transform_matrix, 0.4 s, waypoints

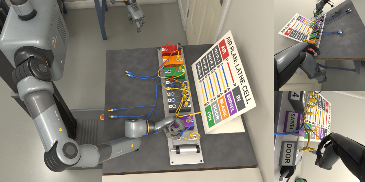R 620 -319 116, 76 -50 -41, 64 68 36, 1, tips 17 31 108, 25 54 110, 6 45 63, -14 44 56. L 438 353 123, 0 1 -100, -57 82 1, 39, tips 17 -8 116, 27 -85 117, 6 -44 75, -13 -40 66. Base. Camera 452 -737 1137, -2 54 -84, 100 -4 -5
right matrix: -0.100 0.636 0.765 0.620 0.537 0.682 -0.497 -0.319 -0.838 0.361 -0.410 0.116; gripper: 0.001; thumb: 0.017 0.031 0.108; index: 0.025 0.054 0.110; middle: 0.006 0.045 0.063; ring: -0.014 0.044 0.056
left matrix: -0.825 -0.565 0.002 0.438 -0.565 0.825 0.009 0.353 -0.006 0.006 -1.000 0.123; gripper: 0.039; thumb: 0.017 -0.008 0.116; index: 0.027 -0.085 0.117; middle: 0.006 -0.044 0.075; ring: -0.013 -0.040 0.066
base: 0.000 0.000 0.000

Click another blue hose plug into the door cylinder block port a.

right matrix: -0.102 0.637 0.764 0.632 0.519 0.689 -0.505 -0.324 -0.848 0.345 -0.401 0.111; gripper: 0.000; thumb: 0.020 0.043 0.103; index: 0.024 0.042 0.101; ring: -0.014 0.044 0.055
left matrix: -0.825 -0.565 0.002 0.438 -0.565 0.825 0.008 0.353 -0.006 0.006 -1.000 0.123; gripper: 0.040; index: 0.027 -0.085 0.118
